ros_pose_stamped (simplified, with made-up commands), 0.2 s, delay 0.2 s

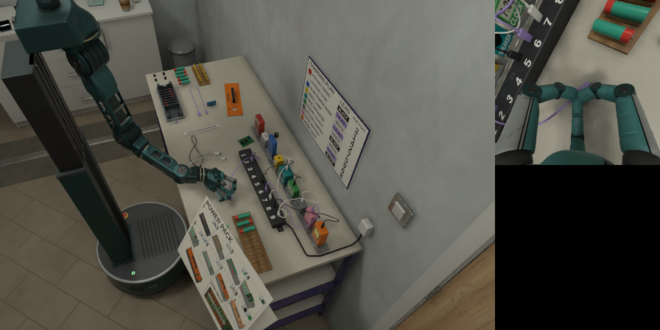R 469 -288 28, 56 -31 -77, -82 -5 -57, 1, tips 0 -9 138, 8 4 133, -7 4 138. Base. Camera 221 -1145 1298, 22 60 -77, 94 -34 1
pose: {position: {x: 0.4693, y: -0.2878, z: 0.0279}, orientation: {x: -0.648, y: 0.682, z: -0.324, w: 0.103}}
gripper: {position: 0.0009}
thumb: {thumb_x: 0.0000, thumb_y: -0.0092, thumb_z: 0.1378}
index: {index_x: 0.0077, index_y: 0.0044, index_z: 0.1329}
middle: {middle_x: -0.0071, middle_y: 0.0041, middle_z: 0.1375}
base: {forward: 0.0000, left: 0.0000, turn_left: 0.000}

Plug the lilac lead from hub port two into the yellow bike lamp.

pose: {position: {x: 0.4689, y: -0.2864, z: 0.0206}, orientation: {x: -0.633, y: 0.688, z: -0.335, w: 0.117}}
gripper: {position: 0.0000}
thumb: {thumb_x: 0.0000, thumb_y: 0.0013, thumb_z: 0.1308}
index: {index_x: 0.0039, index_y: 0.0025, index_z: 0.1300}
middle: {middle_x: 0.0044, middle_y: -0.0024, middle_z: 0.1280}
